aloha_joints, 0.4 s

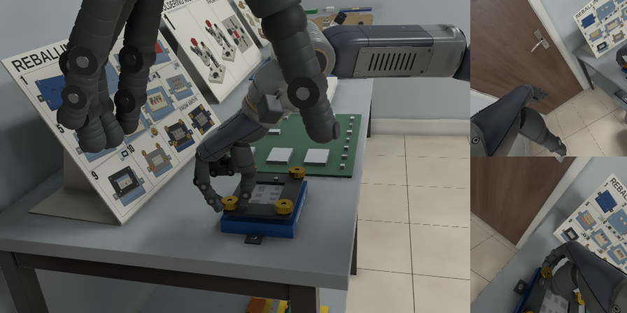R joints -17 10 -10 88 -14 -64 27, 485 -45 50, 0 0 -100, 100 7 0, 19, tips 15 28 125, 24 61 126, 6 63 126, -10 40 66, -22 39 60. L joints -36 76 81 135 -47 -107 -85, 362 290 302, 0 0 -100, -100 0 0, 96, tips 15 12 123, 21 -106 124, 4 -106 125, -13 -107 122, -28 -104 102. Torso joints 640. Base. Camera 272 521 390, 30 -86 -41, -95 -29 -9
[-0.637, 1.318, 1.409, 2.358, -0.826, -1.873, -1.486, 1.00, 0.015, 0.012, 0.123, 0.021, -0.106, 0.124, 0.004, -0.106, 0.125, -0.013, -0.107, 0.122, -0.028, -0.104, 0.102, -0.301, 0.166, -0.180, 1.529, -0.247, -1.109, 0.463, 0.20, 0.015, 0.028, 0.125, 0.024, 0.061, 0.126, 0.006, 0.063, 0.126, -0.010, 0.040, 0.066, -0.022, 0.039, 0.060, 0.640, 0.000, 0.000, 0.000]

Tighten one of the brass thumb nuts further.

[-0.638, 1.318, 1.408, 2.358, -0.827, -1.872, -1.485, 1.00, 0.015, 0.012, 0.123, 0.021, -0.106, 0.124, 0.004, -0.106, 0.125, -0.013, -0.107, 0.122, -0.028, -0.104, 0.102, -0.375, 0.206, -0.194, 1.481, -0.422, -1.224, 0.816, 0.00, 0.020, 0.072, 0.104, 0.020, 0.041, 0.117, 0.005, 0.042, 0.115, -0.010, 0.040, 0.062, -0.020, 0.039, 0.056, 0.640, 0.000, 0.000, 0.000]
